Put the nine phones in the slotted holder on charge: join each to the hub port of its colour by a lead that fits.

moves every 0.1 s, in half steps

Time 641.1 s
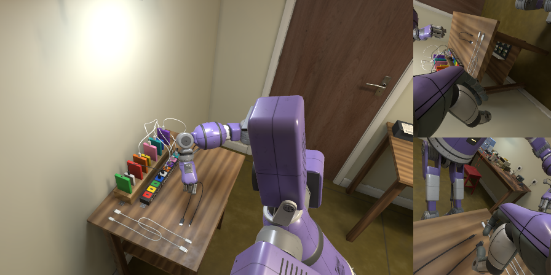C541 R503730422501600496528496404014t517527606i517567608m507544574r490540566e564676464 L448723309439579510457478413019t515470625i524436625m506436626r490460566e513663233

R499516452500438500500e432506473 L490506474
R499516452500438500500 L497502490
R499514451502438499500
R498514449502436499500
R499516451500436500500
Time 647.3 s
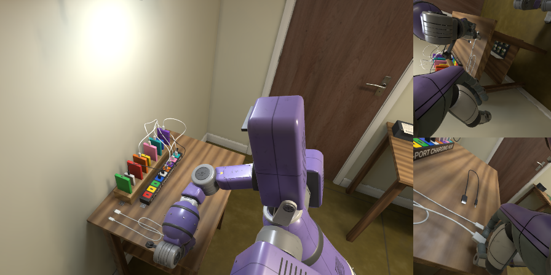C541 R498755368502600503558496582005t518533607i518559608m507545563r490542556e516689406 L447724307439579510457478413019t515470625i524436625m506436626r490460566e514660233

R489464505500558500500e497484513
R489462505498562501500e499486517
R489462505498564501500
R489462505500562500500e502486522
R491462505499562498500e501484527
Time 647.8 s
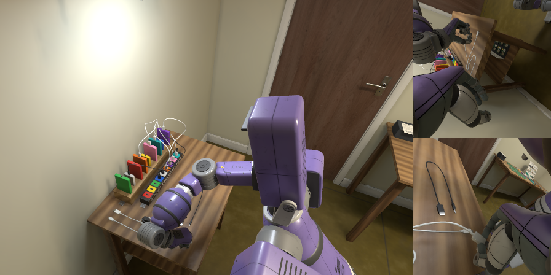C541 R495746369503600502591497540005t518533607i518559608m507545563r490542556e516686410 L447724307439579510457478413019t515470625i524436625m506436626r490460566e514660233

R489462505499562498500
R489462505498564501500
R489462505498562501500
R491462507497562503500
R491462507495564504500e521492554
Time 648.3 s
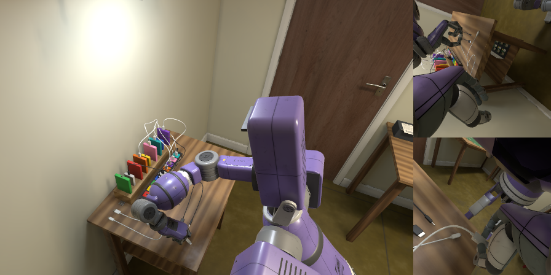C541 R492736370502600499599498486005t518533607i518559608m507545563r490542556e518684420 L447724307439579510457478413019t515470625i524436625m506436626r490460566e514660233

R491462507492562508500
R490462507491562511500
R491464507491560511500
R493464506489560511500
R493464506487560514500
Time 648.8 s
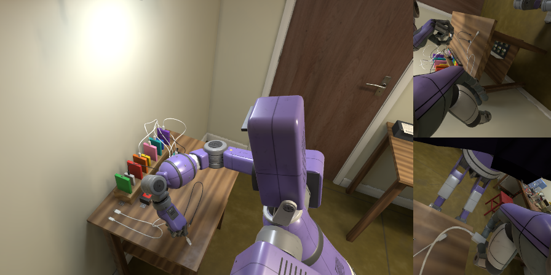C541 R490726371491599493578502437005t518533607i518559608m507545563r490542556e527683435 L447724307439579510457478413019t515470625i524436625m506436626r490460566e514660233

R493464506488560516500e551494563
R493464504490560515500
R493464504490560515500
R493458506488560516500
R494450508486556518500
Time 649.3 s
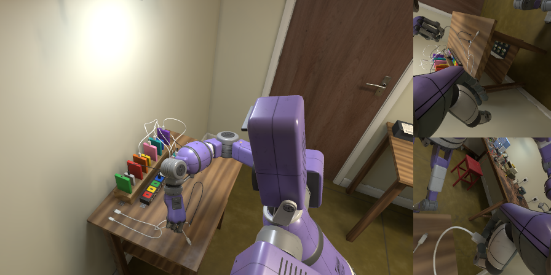C541 R487717372474596493539503408005t518533607i518559608m507545563r490542556e539682449 L447724307439579510457478413019t515470625i524436625m506436626r490460566e514660233

R497430513484552525500
R502410520484542533500
R506390527486526539500e556462543
R508386529490508540500e550460536
R509382531495496541500e546462531
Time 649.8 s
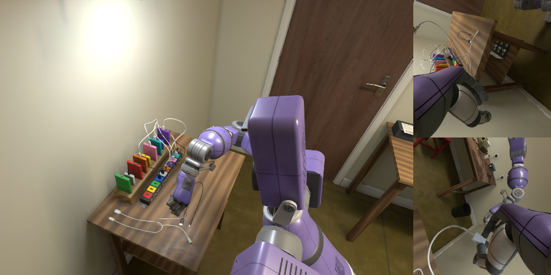C541 R486692378444583493505495400005t518533607i518559608m507545563r490542556e553675460 L447724307439579510457478413019t515470625i524436625m506436626r490460566e514660233

R509386533497488540500e544470525
R510384537497486540500e543474521
R511388540496484538500e543480519
R514388550494484537500e546482516
R516394558495482533500
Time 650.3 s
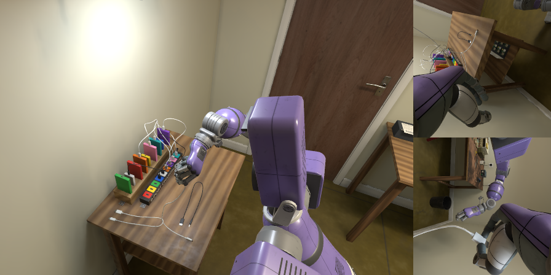C541 R488662388421558482518495402005t518533607i518559608m507545563r490542556e564668466 L447724307439579510457478413019t515470625i524436625m506436626r490460566e514660233

R521400567494480531500t500514491r500501500
R525404576494476529500
R527414582494476524500
R529422589495474520500
R531430597496472516500e502496501
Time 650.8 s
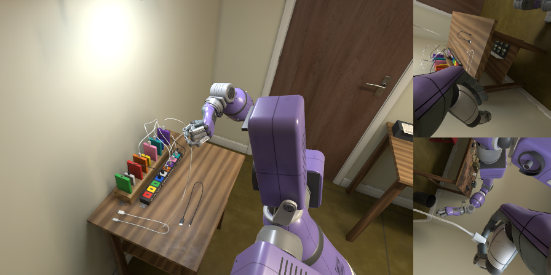C541 R495637406415537463539497408005t518533606i518559608m507545563r490543556e571669467 L447724307439579510457478413019t515470625i524436625m506436626r490460566e514660233

R533436603495472512500e492484500
R536440606494472510500e481482497
R537444608496470507500e469472494
R535448602498472507500e462458492
R530454593498474507500e459452489
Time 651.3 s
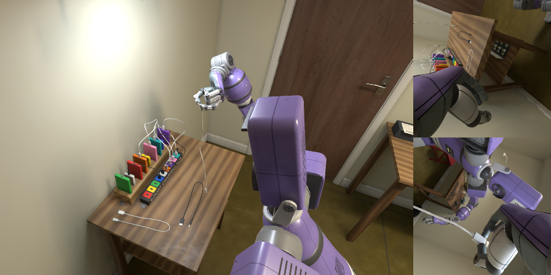C541 R504621432424527441561498421005t518533606i518559608m507545563r490543556e566663467 L447724307439579510457478413019t515470625i524436625m506436626r490460566e514660233

R524462576497478505500e463454486
R516474558499484502500e470456488
R506488529
R500498508501498498500
hold
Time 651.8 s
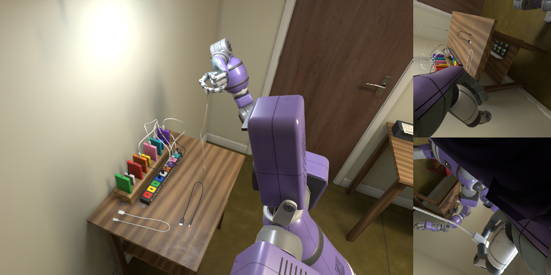C541 R509615444430523432570499428005t518533606i518559608m507545563r490543556e560654464 L447724307439579510457478413019t515470625i524436625m506436626r490460566e514660233

R499500498
hold
hold
hold
hold
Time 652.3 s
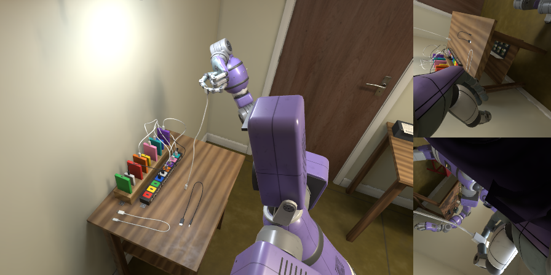C541 R509615444431524432570499428005t518533606i518559608m507545563r490543556e560654464 L447724307439579510457478413019t515470625i524436625m506436626r490460566e514660233

hold
hold
B500499500
B500495500
B500488500
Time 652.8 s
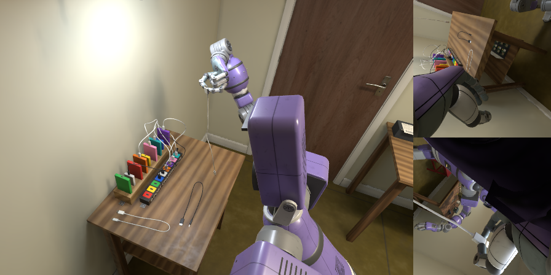C541 R509615444431524432570499428005t518533606i518559608m507545563r490543556e561654465 L447724308439579510457478413019t515470625i524436625m506436626r490460566e514660234

B500480500
B500473500
B500468501
B500466501
B500464500
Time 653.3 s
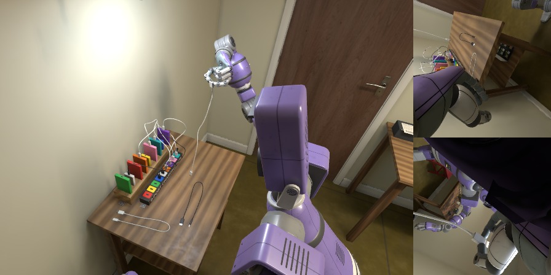C541 R514615457431524432570499428005t518533606i518559608m507545563r490543556e566654477 L453724320439579510457478413019t515470625i524436625m506436626r490460566e519660246

B500464500
R501500502 B500466500
B500471501
B500476500
B500483500
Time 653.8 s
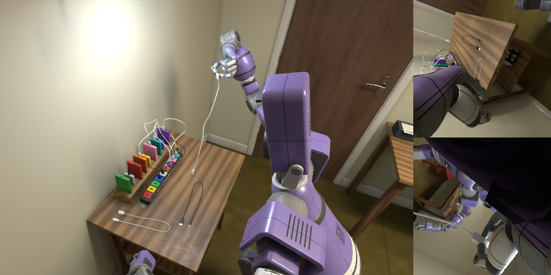C541 R520615472431524432570499428005t518533606i518559608m507545563r490543556e572654492 L459723335439579509457477413019t515470625i524436625m506436626r490460566e526660261

B500490500
hold
hold
hold
hold
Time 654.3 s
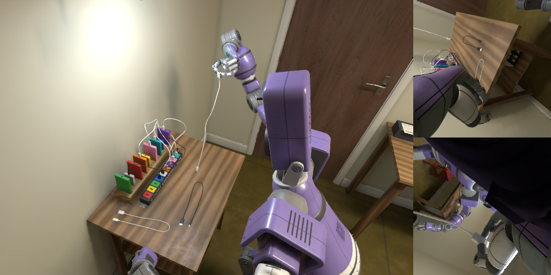C541 R521615474431524432570499428005t518533606i518559608m507545563r490543556e573654494 L460724337439579510457478413019t515470625i524436625m506436626r490460566e527660263

hold
hold
hold
hold
hold
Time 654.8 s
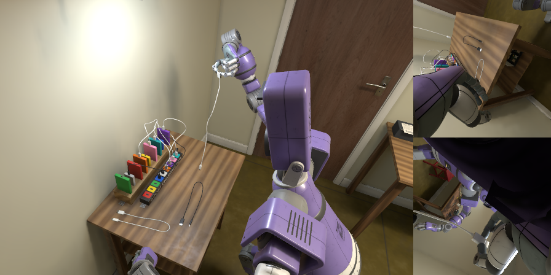C541 R521615474431524432570499428005t518533606i518559608m507545563r490543556e573654494 L460724337439579510457478413019t515470625i524436625m506436626r490460566e527660263

hold
hold
hold
hold
hold
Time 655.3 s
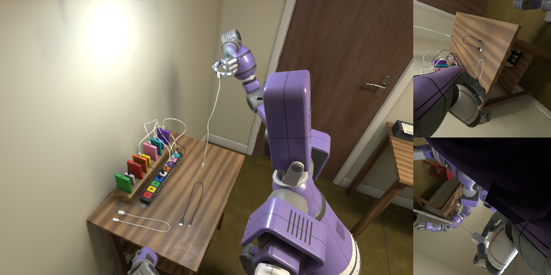C541 R521615474431524432570499428005t518533606i518559608m507545563r490543556e573654494 L460724337439579510457478413019t515470625i524436625m506436626r490460566e527660263

hold
hold
hold
hold
hold
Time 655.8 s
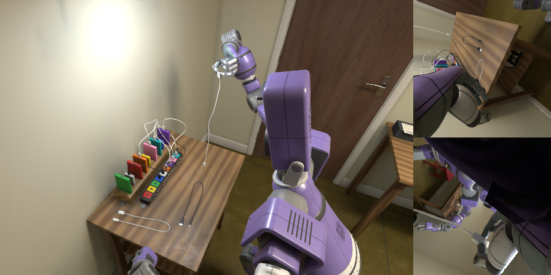C541 R521615474431524432570499428005t518533606i518559608m507545563r490543556e573654494 L460724337439579510457478413019t515470625i524436625m506436626r490460566e527660263

hold
hold
hold
hold
hold
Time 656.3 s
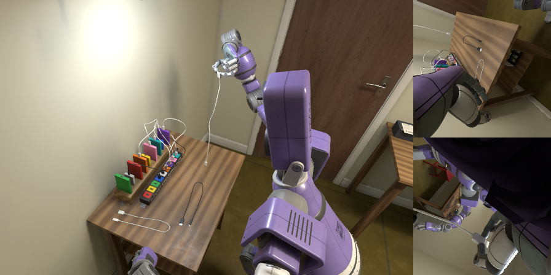C541 R521615474431524432570499428005t518533606i518559608m507545563r490543556e573654494 L460724337439579510457478413019t515470625i524436625m506436626r490460566e527660263

hold
hold
hold
hold
hold
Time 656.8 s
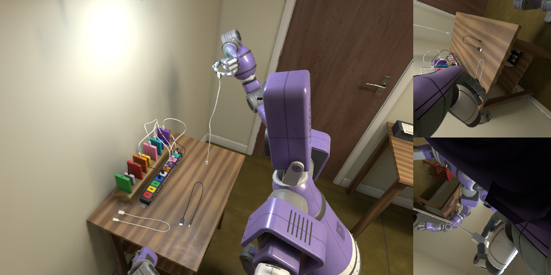C541 R521615474431524432570499428005t518533606i518559608m507545563r490543556e573654494 L460724337439579510457478413019t515470625i524436625m506436626r490460566e527660263

hold
hold
hold
hold
hold
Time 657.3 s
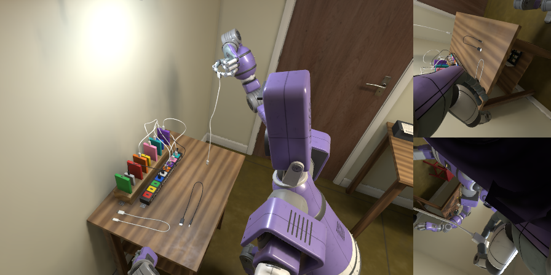C541 R521615474431524432570499428005t518533606i518559608m507545563r490543556e573654494 L460724337439579510457478413019t515470625i524436625m506436626r490460566e527660263

hold
hold
hold
hold
hold
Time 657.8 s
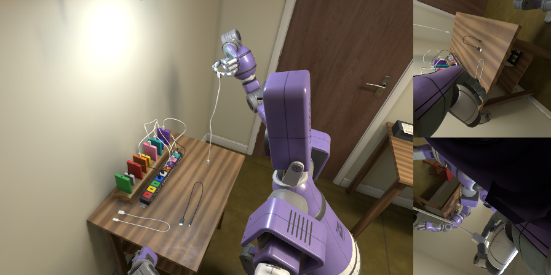C541 R521615474431524432570499428005t518533606i518559608m507545563r490543556e573654494 L460724337439579510457478413019t515470625i524436625m506436626r490460566e527660263

hold
hold
hold
hold
hold
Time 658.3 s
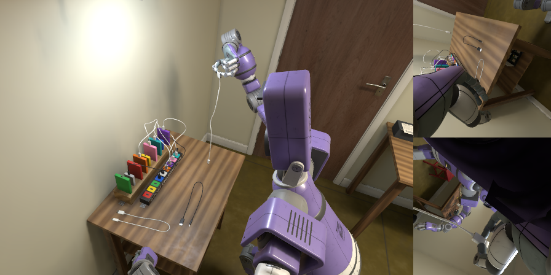C541 R521615474431524432570499428005t518533606i518559608m507545563r490543556e573654494 L460724337439579510457478413019t515470625i524436625m506436626r490460566e527660263

hold
hold
hold
hold
hold
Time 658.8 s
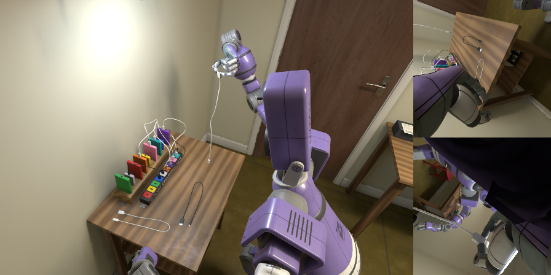C541 R521615474431524432570499428005t518533606i518559608m507545563r490543556e573654494 L460724337439579510457478413019t515470625i524436625m506436626r490460566e527660263

hold
hold
R498520494502500499500
R495542489503500497500
R492562486503500497500
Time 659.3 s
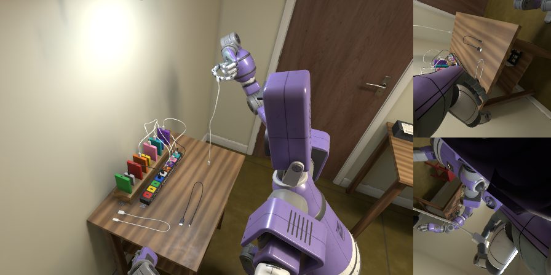C541 R520620473431525432570499428005t518533606i518559608m507545563r490543556e574657495 L460724337439579510457478413019t515470625i524436625m506436626r490460566e527660263

R492574479503500497500
R489578468505500495500e529550508
R486574458506500492500e526542505
R484574450508498492500e521538502
R483574447508498492500
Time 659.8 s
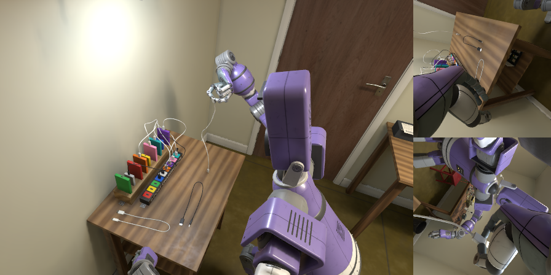C541 R517640463433532434570499429005t518533606i518559608m507545563r490543556e580670497 L460724337439579510457478413019t515470625i524436625m506436626r490460566e527660263

R484574444509500489500
R486576442509504489500
R490574443509506487500
R493578440510506485500e525524499
R497578437512508482500e527516501
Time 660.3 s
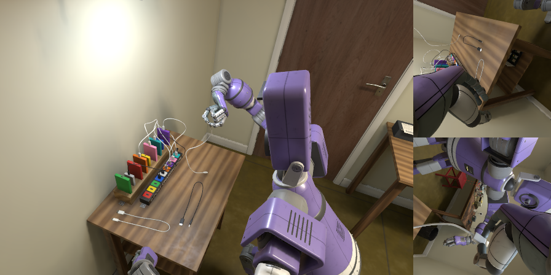C541 R515660448435546440567497426005t518533606i518559608m507545563r490543556e585678496 L460723337439579510457478413019t515470625i524436625m506436626r490460566e527660263

R502584433515512481500 L501502502501502502500
R504584432515516479500 L509504516499506511500
R503584431514518477500 L518506534497514519500
R500584434514520475500 L527510553496522530500
R495586437515524473500 L532512564494526539500
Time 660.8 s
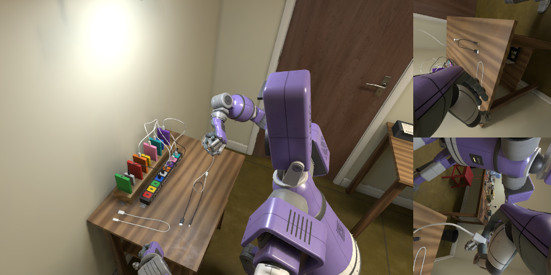C541 R515682431438565457554496416005t518533606i518559608m507545563r490543556e589682496 L463725345429569515452468418019t515470625i524436625m506436626r490460566e526661263

R486586442514530469500 L538514575494530545500
R479586448512536468500e473510493 L540514584495534549500
R470578461509540466500e466508491 L538516585494536552500
R463572471507544465500 L538516585494536552500
R458564476507546467500 L536512583494536552500
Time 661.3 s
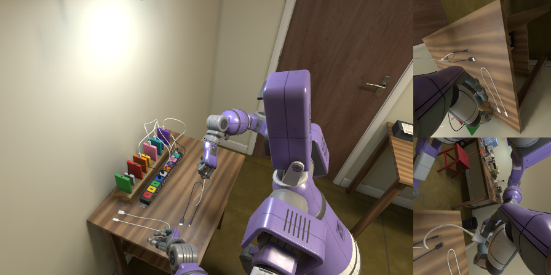C541 R509704421450585482522493403005t518533606i518559608m507545563r490543556e582685494 L472727367414535536449442436019t515470625i524436625m506436626r490460566e525679267

R455564479509546466500t499514491 L538516585494536552500
R449562487511540466500 L535514581494534552500
R442564493517536464500 L535516581494536552500
R435564504523528464500 L533516582492536552500
R429558512527520463500 L534516584494536552500
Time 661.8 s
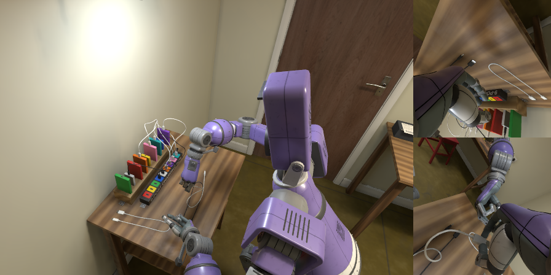C541 R496721420477597508490506401004t515533606i518560609m507545563r490543556e565688486 L482730389421500562465418455019t515470625i524436625m506436626r490460566e526702277

R424554519531510464500 L532516584494536552500
R427548521532504466500 L532514583494534552500
R437540520527502472500 L530512577495532547500
R450530516523502479500 L528512571495530543500
R472516510513500488500 L521510559495526535500
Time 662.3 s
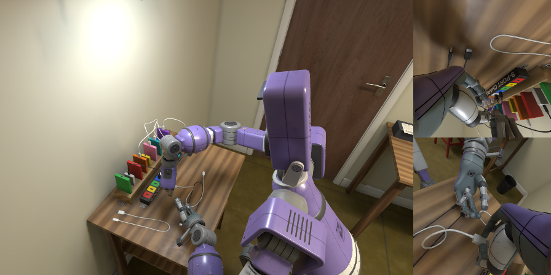C541 R482731425502595530491530405004t515533606i518560609m507545563r490543556e543684470 L489732409445476580489407465019t515470625i524436625m506436626r490460566e525714290

L516508543495520526500
Rt503513492 L509502524496510516500
hold
L500500500500500500500
hold
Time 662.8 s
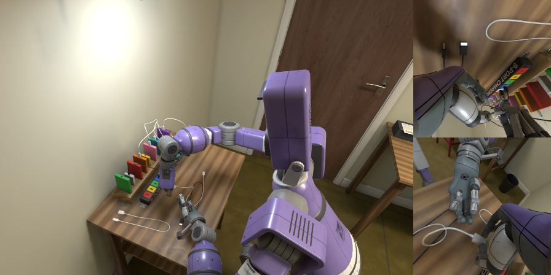C541 R481731426503595532492532406004t516533606i518560608m507545563r490543556e542684468 L492733415456472585498405468019t515470625i524436625m506436626r490460566e523716294

hold
L490498515505496496500
L481494530511494495500
L475492538511494495500
L476492532507496496500
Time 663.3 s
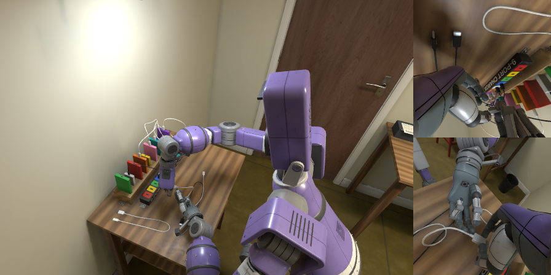C541 R481731426503595532492532406004t516533606i518560608m507545563r490543556e542684468 L488731420452468582496408462019t515470625i524436625m506436626r490460566e523719299

L477490527
L480490524t500496500i500502500m500503500
L485494514t500494500i500504500m500506500
L495498505t500494500i500505500
Lt500495500i500505500m500506500
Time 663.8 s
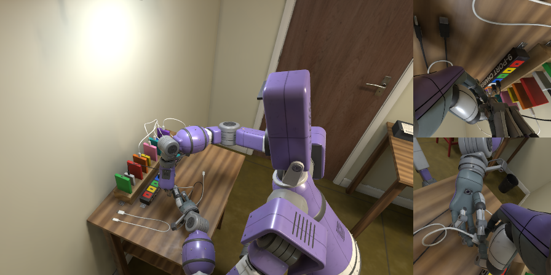C541 R481731426503595532492532406004t516533606i518560608m507545563r490543556e542684468 L485730424452468581496408461009t515465625i524440625m506441626r490460566e519719304

Lt500495500i500505500m500506500
Lt500500499i500505500m500506500
Lt500500499i500505500m500501499
Li500505500
Lt501484495i499505497m500508496r500500499
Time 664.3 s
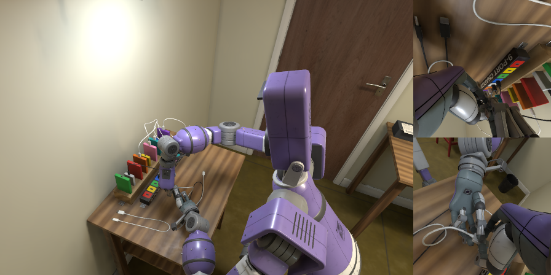C541 R481731426503595532492532406004t516533606i518560608m507545563r490543556e542684468 L485730424452468581496408461006t515465624i524446626m506444626r490460566e519719304

Lt503471489i497510495m499514494r500500497
Lt505462481i496516491m498519490
Lt505464482i496516492r500500497
Lr500500497
hold
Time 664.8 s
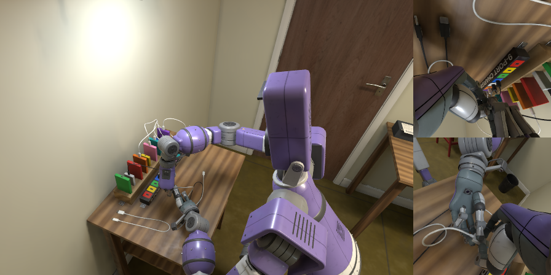C541 R481731426503595532492532406004t516533606i518560609m507545563r490543556e542684468 L485730424452468581496408461002t515462624i523445625m508445626r490459561e519719304

Lr500500497
Rt502510495i502489493
Rt501504498i501496498 Lr500499497
Rt500499500i500501500
Rt500498500
Rt500497501i500502500 Lr500499498
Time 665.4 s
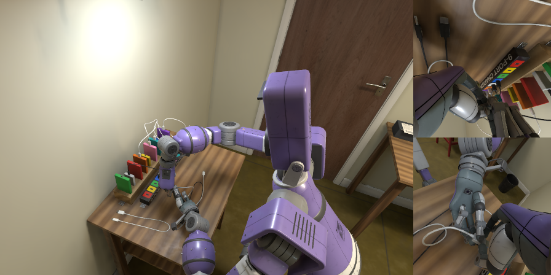C541 R481731426503595532492532406005t516533606i518561609m507545563r490543556e542684468 L485730424452468581496408461002t515462624i522445625m508446626r490459557e519719304

Rt500497501i500502500
Rt500495500i499507499m500500502r500499501
Rt501495500i499507499m500499506r500498505
Ri499505499r500497507
Rm500500506r500498506
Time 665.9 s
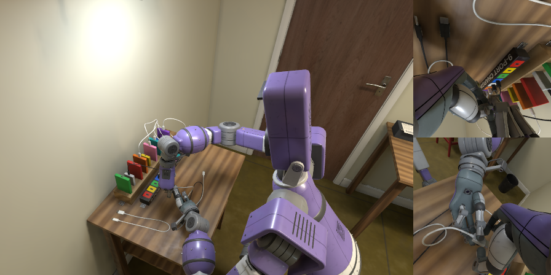C541 R481731426503595532492532406016t517526607i517569608m507544568r490541561e542684468 L485730424452468581496408461002t515462624i522445625m508446626r490458556e519719304

Rm500500506r500499505
hold
hold
Rr500500501
R500498500
R493490498
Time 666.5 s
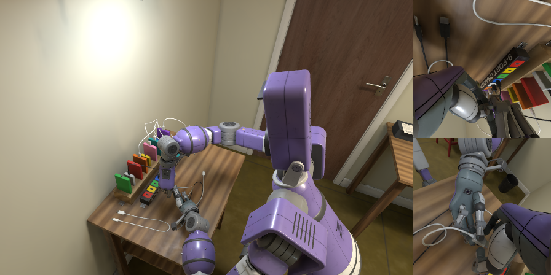C541 R481731426503595532492532406016t517525607i517569608m507544574r490540566e542684468 L485730424452468581496408461002t515462624i522445625m508446626r490458556e519719304

R489478499
R488468510
R493462527
R506458557499506502500e520474536 L497500505504496491500i498516493m497519489r500499500
R522462579495512504500 L493502512509492481500
